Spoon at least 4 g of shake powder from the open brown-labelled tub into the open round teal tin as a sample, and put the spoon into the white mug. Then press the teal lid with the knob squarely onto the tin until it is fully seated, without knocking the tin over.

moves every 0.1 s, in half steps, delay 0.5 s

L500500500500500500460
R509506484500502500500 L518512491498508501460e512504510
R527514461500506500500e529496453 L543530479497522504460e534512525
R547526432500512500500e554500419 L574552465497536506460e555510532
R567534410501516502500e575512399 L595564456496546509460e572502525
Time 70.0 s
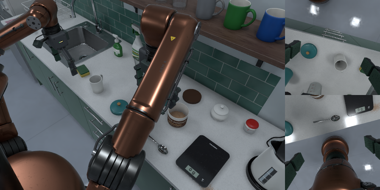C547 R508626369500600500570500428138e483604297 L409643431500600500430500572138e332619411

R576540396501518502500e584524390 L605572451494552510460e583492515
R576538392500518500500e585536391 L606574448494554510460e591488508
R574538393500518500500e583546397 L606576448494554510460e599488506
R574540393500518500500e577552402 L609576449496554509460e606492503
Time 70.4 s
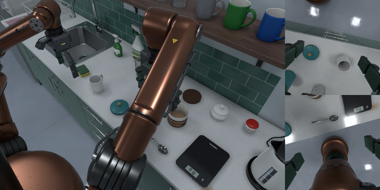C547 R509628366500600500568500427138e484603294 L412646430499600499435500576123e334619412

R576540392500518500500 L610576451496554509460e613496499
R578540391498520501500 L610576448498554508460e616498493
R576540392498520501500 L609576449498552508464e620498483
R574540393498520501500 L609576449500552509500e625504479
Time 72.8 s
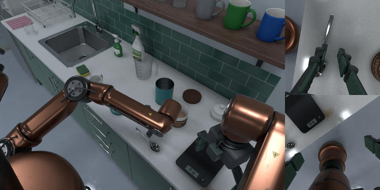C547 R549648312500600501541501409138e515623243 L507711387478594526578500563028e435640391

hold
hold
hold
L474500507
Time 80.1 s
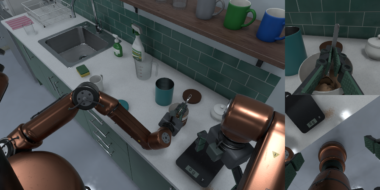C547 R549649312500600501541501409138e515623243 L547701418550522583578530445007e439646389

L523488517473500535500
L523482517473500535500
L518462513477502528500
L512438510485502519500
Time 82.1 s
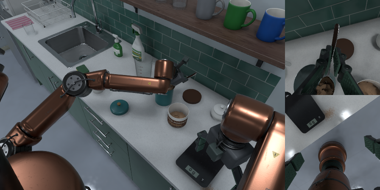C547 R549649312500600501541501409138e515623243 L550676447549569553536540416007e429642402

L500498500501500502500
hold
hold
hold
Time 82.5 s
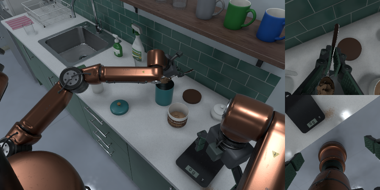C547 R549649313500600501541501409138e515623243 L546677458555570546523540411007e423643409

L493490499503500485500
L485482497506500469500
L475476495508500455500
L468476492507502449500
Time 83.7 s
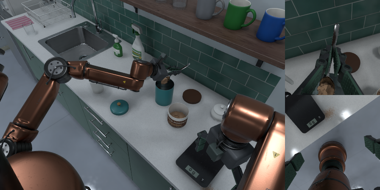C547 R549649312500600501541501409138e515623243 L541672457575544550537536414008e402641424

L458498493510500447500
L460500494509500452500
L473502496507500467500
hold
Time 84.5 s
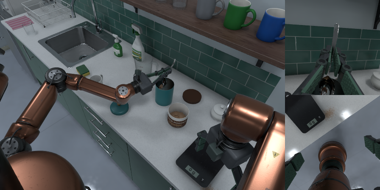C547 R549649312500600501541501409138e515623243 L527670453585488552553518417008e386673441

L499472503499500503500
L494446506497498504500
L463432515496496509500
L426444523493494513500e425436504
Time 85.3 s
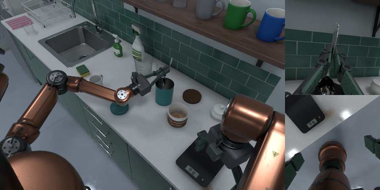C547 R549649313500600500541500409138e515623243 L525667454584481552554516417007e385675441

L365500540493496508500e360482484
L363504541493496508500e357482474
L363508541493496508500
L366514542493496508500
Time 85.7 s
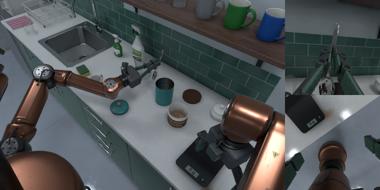C547 R549649312500600501541501409138e515623243 L510659459583489554556516418007e369666442

L366518542492494506500
L366520542492494506500
L365524540492496506500
L365528540492496506500
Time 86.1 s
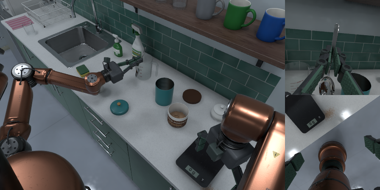C547 R549649312500600501541501409138e515623243 L487659465582495557557516419007e345662440

L366534542492496506500
L370536540494496506500
L381536536494496506500
L401532530
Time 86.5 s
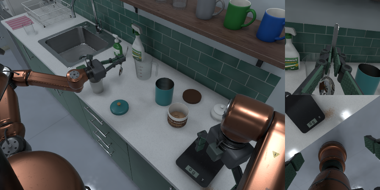C547 R549649312500600501541501409138e515623243 L467662471581500559558515420007e323661432

L435522519
L469512510496500502500
hold
L500500500498500501500
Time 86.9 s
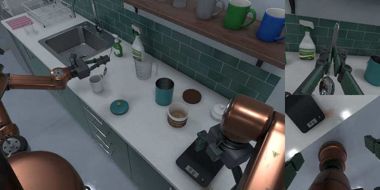C547 R549649312500600501541501409138e515623243 L444667478579505561560513421007e303660418

hold
L499504498
L499526498
L498552496e502516508
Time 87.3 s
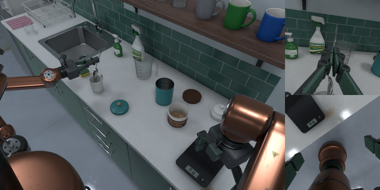C547 R549649312500600501541501409138e515623243 L428672482578508561560513421002e295659409

L497578495
L494592492
L494596492497500504500
L493590495495500507500
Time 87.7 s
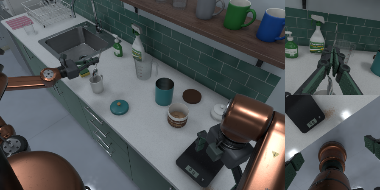C547 R549649312500600501541501409138e515623243 L428672482578509561560512421002e295659409

L495574498494500510500
L497554499495500507524
L497532499
L499516498
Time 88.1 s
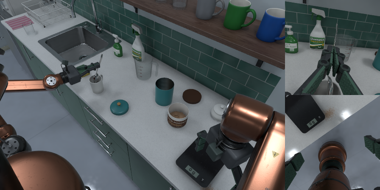C547 R549649312500600501541501409138e515623243 L428683482578508562561512421002e295661411

hold
hold
hold
hold
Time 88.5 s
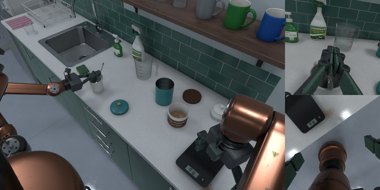C547 R549649312500600501541501409138e515623243 L427695481578512562560513421002e297662413

hold
hold
hold
L499498498
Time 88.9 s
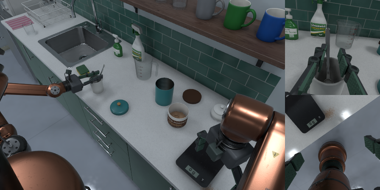C547 R549649312500600501541501409138e515623243 L427699481578514561560512421030e297662413

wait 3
L485480485500500500516
L472460469499504503500
L461442453496512505500
L470440444491522509500
L507458437485538519500
L550480428480554526500
L582496420478564535500e542500553
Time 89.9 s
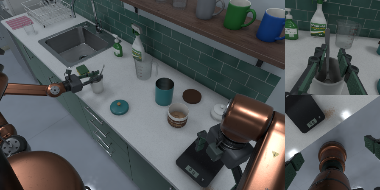C547 R549649312500600500541500409138e515623243 L427698481578514561560512421031e297662412

L599504413479568536500
L604514411482566539500
L605526408487564539500
L601546412490558537500
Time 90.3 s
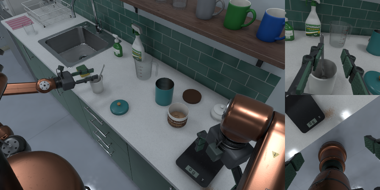C547 R549649312500600501541501409138e515623243 L422689472583520552551512415046e289661402

L595564418494552535500
L579568431496542527500
L559560446500532521500e587500549
L534538466499518512500e554494525
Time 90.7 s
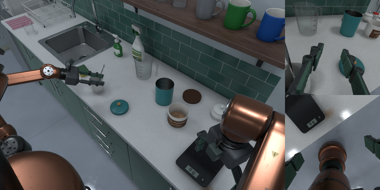C547 R549649312500600500541500409138e515623243 L435689460589540520519508402046e298660413

Le526496511
hold
L500500500
hold
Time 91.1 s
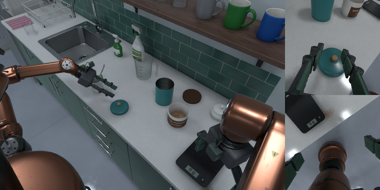C547 R549649312500600500541500409138e515623243 L454698444578560485481501402046e318660429

L500502500
L498518501
L499538503502500499490
L497550504
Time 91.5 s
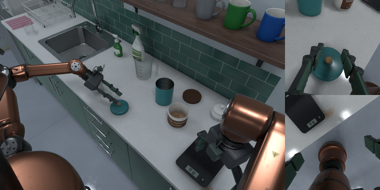C547 R549649312500600501541501409138e515623243 L458703440574564479473500404046e325660432

L499550503
L500542500
L499536498
L499524498
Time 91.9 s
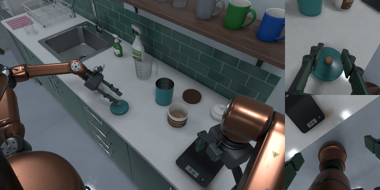C547 R549649312500600501541501409138e515623243 L458704440574564479473500404046e325660432

hold
hold
L500500500500500500464
hold
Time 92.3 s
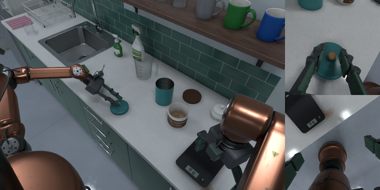C547 R549649312500600501541501409138e515623243 L458712441574564480473501404036e325662433

hold
hold
hold
hold
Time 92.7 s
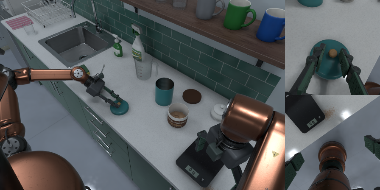C547 R549649312500600501541501409138e515623243 L458715441574564480473501404036e325663433

hold
hold
hold
hold
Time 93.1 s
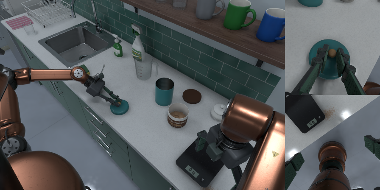C547 R549649312500600501541501409138e515623243 L458715441574564480473501404021e325663433

L507472501
L518444504
L536412508
L553396510e553466510
L571388514e574464515
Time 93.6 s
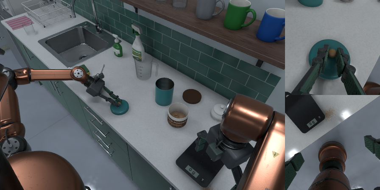C547 R549649312500600501541501409138e515623243 L458715441574564480473501404020e325663433

L586386517
L599394520
L609406521
L620424525
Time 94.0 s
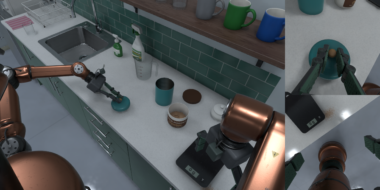C547 R549649312500600500541500409138e515623243 L462706442574564479473500404020e327662434

L630440526
L635458528e646486497
L638474529
L630486526
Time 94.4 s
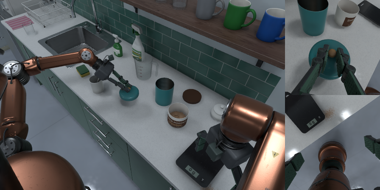C547 R549649312500600500541500409138e515623243 L476687445574564479472500404020e341656437

L615494525
L590504520
L570510517
L553518515
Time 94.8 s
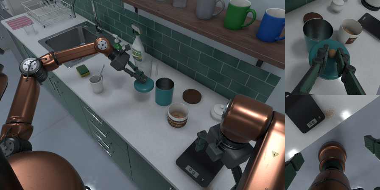C547 R549649312500600500541500409138e515623243 L495678449573564478472500404020e365653438

L545522512
L529516507
L515508503
hold
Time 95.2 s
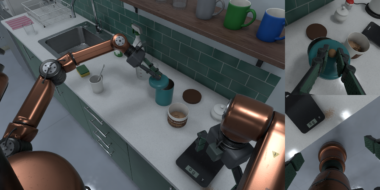C547 R549649312500600500541500409138e515623243 L517677454573564479472500404020e388654435

hold
hold
hold
hold
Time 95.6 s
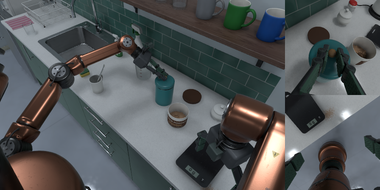C547 R550649312500600500541500409138e515623243 L524680456574564479473500404020e398658433

L497500499
L499502498501500502500
L499506498
L499506498
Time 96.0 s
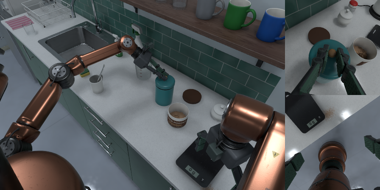C547 R549649312500600501541501409138e515623243 L524680456574564480473501404020e398658433

L499508498
L499510498
L500512500
L500514500
L498514501
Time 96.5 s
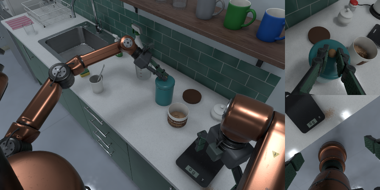C547 R549649312500600501541501409138e515623243 L524680456574565480473501404020e398658433

L497512499
L497512499
L499512498
L500514500
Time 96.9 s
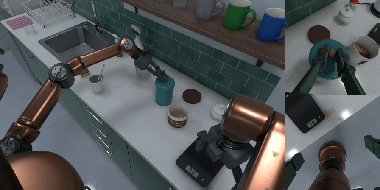C547 R549649312500600501541501409138e515623243 L524682455573565480473501404020e398658433

L500516500
L500522500
L500524500
L500530500
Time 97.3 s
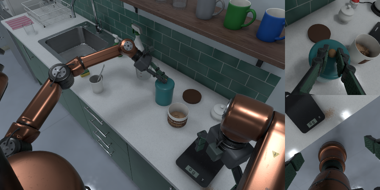C547 R549649312500600501541501409138e515623243 L524685455574565480473501404020e397660434

L500534500
L500540500
L501502502499500503500
L500502500500500504500
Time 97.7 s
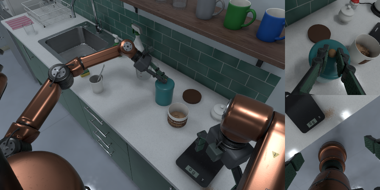C547 R549649312500600501541501409138e515623243 L524685456574564480473501404020e397660434

hold
hold
hold
L500502500
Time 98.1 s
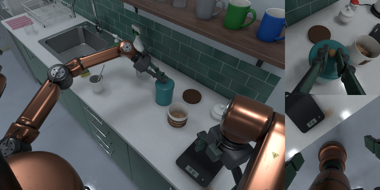C547 R549649312500600501541501409138e515623243 L524685456576562480473501404020e396661435

L502502499500500504520
hold
hold
L499500498
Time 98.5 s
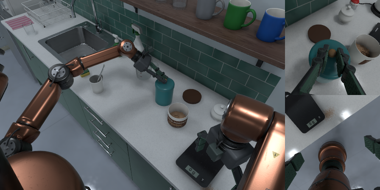C547 R549649312500600501541501409138e515623243 L524685456575564480473501404020e396661435

hold
hold
L498494501500500500521
L496476500
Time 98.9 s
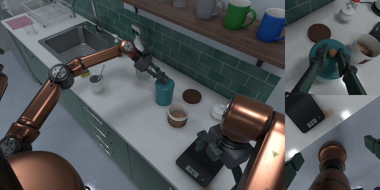C547 R549649312500600501541501409138e515623243 L524685456573565480473501404029e397660434

L490452503
L480430504
L463418511
L440416516
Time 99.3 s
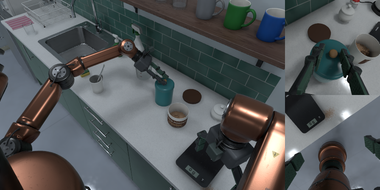C547 R549649312500600501541501409138e515623243 L524685455573565480473501404040e397660434

L421418522
L403430527
L400444529
L409464526
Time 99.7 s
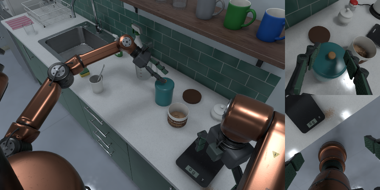C547 R549649312500600501541501409138e515623243 L522677456573565480473501404061e397657433

L432478521e445486507
L460488510
hold
hold
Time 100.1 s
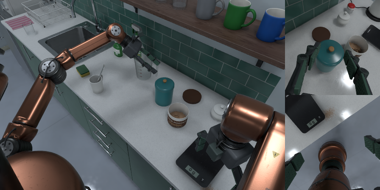C547 R549649312500600501541501409138e515623243 L509664460574565480474501404061e389651434

hold
hold
hold
hold
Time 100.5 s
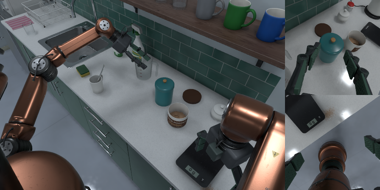C547 R549649312500600501541501409138e515623243 L498660463574565480474501404061e378649435

hold
hold
hold
hold
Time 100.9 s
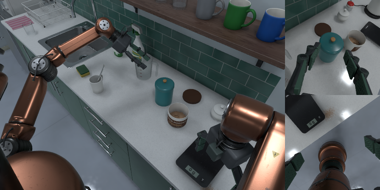C547 R549649312500600500541501409138e515623243 L498660463573565480473501404061e378648435

hold
hold
hold
hold
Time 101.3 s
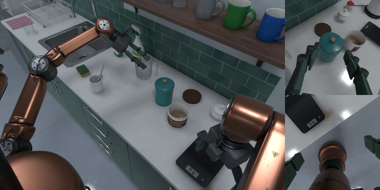C547 R549649312500600501541501409138e515623243 L498660463573565480473501404061e378648435

hold
hold
hold
hold
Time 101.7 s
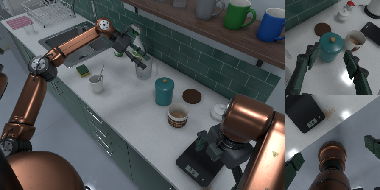C547 R549649312500600501541501409138e515623243 L498660463573565480473501404061e378648435

done
